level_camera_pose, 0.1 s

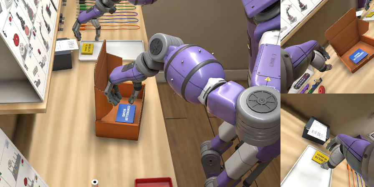R -184 844 1430, -1 100 -1, -100 -1 -2, 55, tips 15 12 124, 21 82 125, 4 82 125, -13 83 122. L -18 707 874, -2 100 1, 96 2 -27, 21, tips 15 -29 125, 21 -64 126, 4 -65 125, -13 -65 121. Base. Camera 909, 2 62 79, 100 -4 0
R454711608499600499400499498055t500500500i500500500m500500500r500500500 L495677468498600501596502473021t500500500i500500500m500500500r500500500 B500500500

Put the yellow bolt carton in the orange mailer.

R453711608498600500400498498056 Lm500500501r500499500
